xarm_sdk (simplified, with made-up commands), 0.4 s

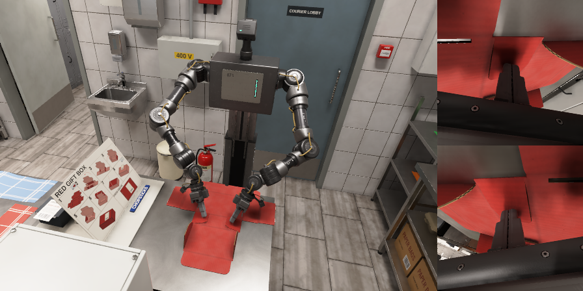R 635 -69 905, 46 38 -80, -88 9 -46, 0. L 634 70 905, 46 -37 -80, 88 10 46, 0. Base. Camera 1516 159 1930, -81 -16 -57, -21 98 4
right.set_servo_cartesian([635.0, -68.7, 905.2, -150.1, 22.2, -83.6])
right.set_gripper_position(0)
left.set_servo_cartesian([633.6, 70.0, 904.9, 150.0, 21.9, 84.1])
left.set_gripper_position(0)
base.move(0.0, 0.0, 0.0)

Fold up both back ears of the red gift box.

right.set_servo_cartesian([628.4, -83.6, 969.3, -150.4, 20.5, -81.8])
right.set_gripper_position(309)
left.set_servo_cartesian([622.4, 90.0, 969.8, 149.4, 22.0, 83.1])
left.set_gripper_position(39)
base.move(0.2, 0.0, 0.0)
